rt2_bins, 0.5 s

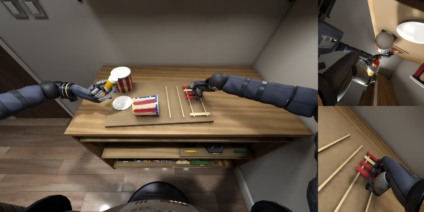R 622 -201 36, 3 0 -100, 99 16 3, 7, tips 17 31 106, 18 63 108, 7 43 74, -10 40 66, -21 39 59. L 522 226 193, 64 -75 15, 67 64 38, 29, tips 15 -23 125, 24 -67 125, 6 -69 126, -10 -43 55, -22 -42 50. Base. Head 1 50. Camera 127 2 529, 64 1 -77, 2 -100 0

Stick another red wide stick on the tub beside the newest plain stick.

0 129 129 117 128 128 128 236 128 128 128 128 128 128 128 128 128 128 128 128 128 128 128 128 128 128 128 128 128 216 128 128 128 128 128 128 128 128 128 128 128 128 128 128 128 128 128 128 128 128
